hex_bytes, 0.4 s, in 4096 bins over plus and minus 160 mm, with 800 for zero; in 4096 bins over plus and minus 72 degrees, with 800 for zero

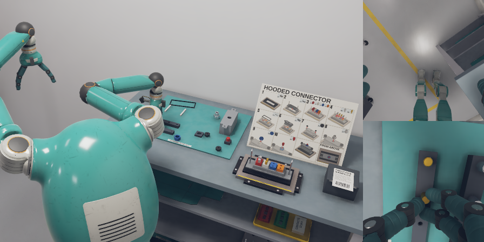R -89 987 1481, 0 100 0, 26 0 97, 0, tips 0 -7 145, 12 11 148, -12 2 144. L -613 758 1429, 0 100 0, 89 0 46, 126, tips 0 75 145, 12 -74 147, -12 -74 147. Base. Camera 1031, 2 55 84, 100 -4 0

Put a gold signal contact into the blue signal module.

7FC806753800800800FFF800800800800800800800800800800800800800800800000800800800800800800800800800800800800
